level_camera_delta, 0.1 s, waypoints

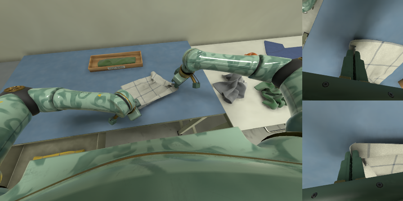R 153 488 363, -9 99 12, -75 1 -67, 2. L -85 493 212, 6 95 31, -51 -24 83, 2. Base. Camera 1402, 0 88 47, 100 0 0

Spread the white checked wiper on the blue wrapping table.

R507517494504500504499 L506516491500499501498 B500500500
